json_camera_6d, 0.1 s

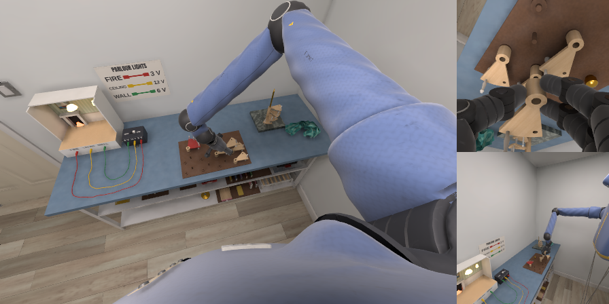R -19 -19 994, 32 20 93, -76 -53 38, 13, tips 0 -18 176, 15 17 177, -15 18 177. Base. Head -14 54. Camera 935, 0 -58 -82
{"arm": {"position": [-0.019, -0.019, 0.994], "rotation": [-0.568, 0.823, 0.017, -0.759, -0.531, 0.376], "gripper": 0.013, "thumb": [0.000, -0.018, 0.176], "index": [0.015, 0.017, 0.177], "middle": [-0.015, 0.018, 0.177]}, "base": [0.000, 0.000, 0.000], "head": [-0.251, 0.948]}

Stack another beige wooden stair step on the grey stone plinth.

{"arm": {"position": [0.026, -0.082, 0.994], "rotation": [-0.578, 0.816, -0.001, -0.754, -0.534, 0.384], "gripper": 0.000, "thumb": [0.000, -0.014, 0.175], "index": [0.015, 0.015, 0.176], "middle": [-0.015, 0.014, 0.176]}, "base": [0.000, 0.000, 0.001], "head": [-0.251, 0.948]}
